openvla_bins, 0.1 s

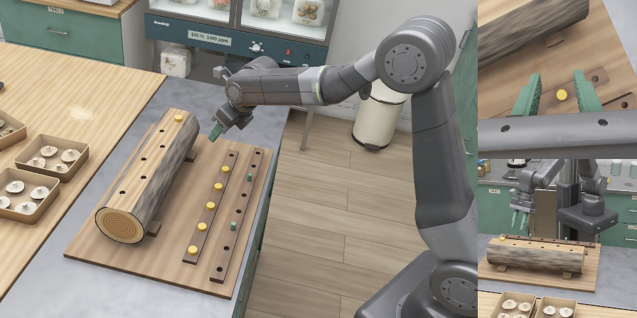R -52 -68 1165, -44 51 74, 55 -49 67, 38. Camera 838, 9 -77 -64

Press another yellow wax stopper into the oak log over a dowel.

133 142 135 128 128 127 89
